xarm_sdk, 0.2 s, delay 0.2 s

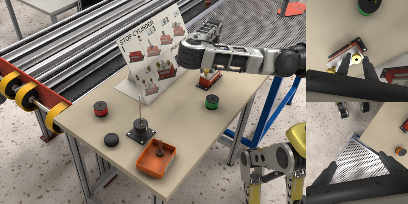R 402 -32 1092, 0 0 -100, 0 100 0, 110. L 332 358 891, 0 0 -100, 7 100 0, 32. Base. Camera -681 773 1699, 72 -12 -68, -17 -99 0
right.set_servo_cartesian([402.0, -32.1, 1092.1, 180.0, 0.0, 180.0])
right.set_gripper_position(850)
left.set_servo_cartesian([332.0, 358.3, 891.1, 179.8, 0.0, 175.8])
left.set_gripper_position(246)
base.move(0.0, 0.0, 0.0)

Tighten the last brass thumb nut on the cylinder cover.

right.set_servo_cartesian([401.9, -32.1, 1092.1, 180.0, 0.0, 180.0])
left.set_servo_cartesian([332.1, 358.3, 891.1, 179.8, 0.0, 227.3])
base.move(-0.2, 0.0, 0.0)
